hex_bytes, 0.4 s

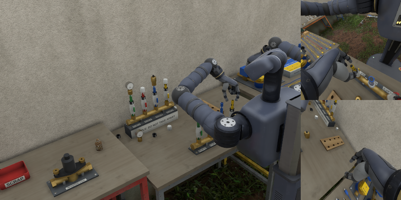R 547 919 1820, -1 100 0, -88 -1 48, 23, tips 15 21 124, 15 73 126, 6 43 74, -10 40 66, -22 39 59. L 371 950 1580, 1 94 -33, -100 2 3, 20, tips 15 -22 124, 15 -72 125, 7 -43 74, -10 -40 66, -21 -39 59. Base. Camera 1173, -4 50 86, 100 8 0

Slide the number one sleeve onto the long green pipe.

800800800800800800C3F80080080080080080080080080080080080080080080082CC5D80496E7DD3DDC8A800800800800800800800800800800800800800800800800800800
